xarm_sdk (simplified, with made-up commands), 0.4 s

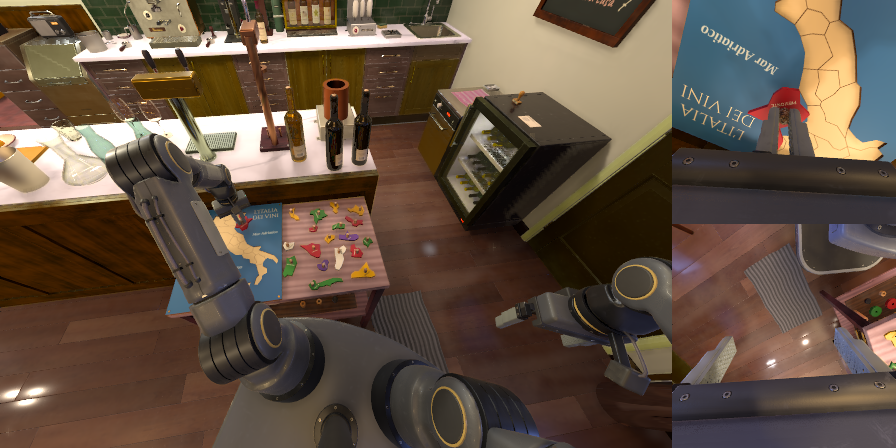R 236 -330 287, 0 0 -100, 0 100 0, 110. L 439 518 74, 0 0 -100, -75 66 0, 10. Base. Camera 42 21 767, 56 16 -81, 28 -96 0
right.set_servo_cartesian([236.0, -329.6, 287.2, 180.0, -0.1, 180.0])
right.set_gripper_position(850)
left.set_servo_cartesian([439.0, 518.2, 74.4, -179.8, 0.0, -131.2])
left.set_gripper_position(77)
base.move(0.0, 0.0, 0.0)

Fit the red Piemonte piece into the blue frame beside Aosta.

right.set_servo_cartesian([235.9, -329.3, 287.3, 180.1, -0.1, 180.0])
left.set_servo_cartesian([409.3, 631.8, 74.6, -180.3, -0.1, -155.6])
left.set_gripper_position(48)
base.move(-0.1, 0.0, 0.0)
